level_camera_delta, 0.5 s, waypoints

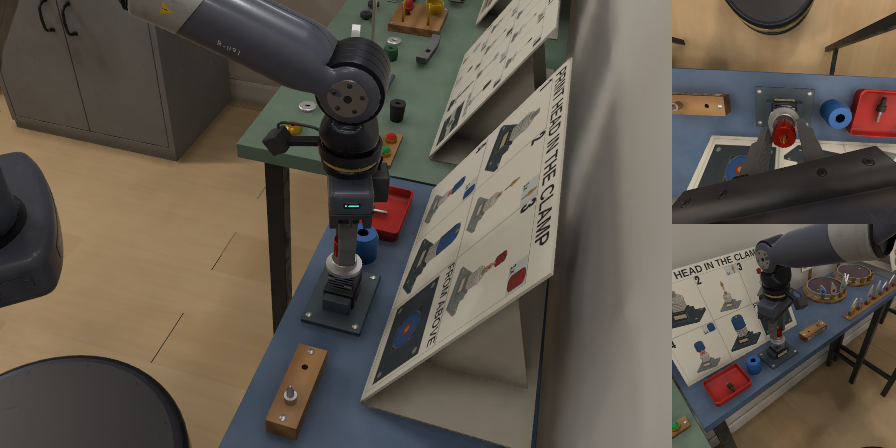R 28 536 582, 0 100 0, -4 0 100, 35. Camera 638, 2 65 76, 100 -3 0

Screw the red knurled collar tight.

R499500500499453500500
